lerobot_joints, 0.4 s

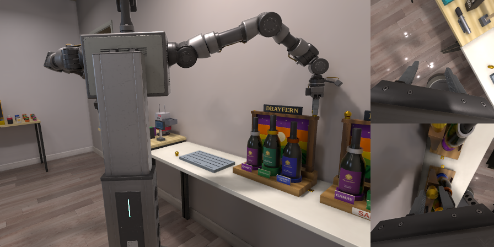R joints 22 113 -97 66 -21 44 6, 34 -864 368, 1 0 -100, -91 41 -1, 34. L joints 96 46 -117 118 -59 -25 -27, 513 296 309, 34 -3 -94, -9 -100 0, 66. Torso joints 910. Base. Camera -1029 -250 542, 98 0 -19, 0 -100 -4
{"right_j1.pos": 22.0, "right_j2.pos": 112.9, "right_j3.pos": -97.2, "right_j4.pos": 65.6, "right_j5.pos": -21.2, "right_j6.pos": 44.3, "right_j7.pos": 6.0, "right_grip.pos": 30, "left_j1.pos": 95.8, "left_j2.pos": 45.7, "left_j3.pos": -116.7, "left_j4.pos": 118.0, "left_j5.pos": -59.1, "left_j6.pos": -24.8, "left_j7.pos": -27.4, "left_grip.pos": 60, "t1.pos": 910.5, "forward.pos": 0.0, "left.pos": 0.0, "turn_left.pos": 0.0}

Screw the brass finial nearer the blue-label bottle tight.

{"right_j1.pos": 23.2, "right_j2.pos": 112.7, "right_j3.pos": -96.9, "right_j4.pos": 65.0, "right_j5.pos": -23.4, "right_j6.pos": 44.3, "right_j7.pos": 10.3, "right_grip.pos": 23, "left_j1.pos": 95.8, "left_j2.pos": 45.8, "left_j3.pos": -116.7, "left_j4.pos": 118.1, "left_j5.pos": -59.1, "left_j6.pos": -24.8, "left_j7.pos": -27.3, "left_grip.pos": 60, "t1.pos": 910.5, "forward.pos": -0.1, "left.pos": 0.0, "turn_left.pos": 0.0}
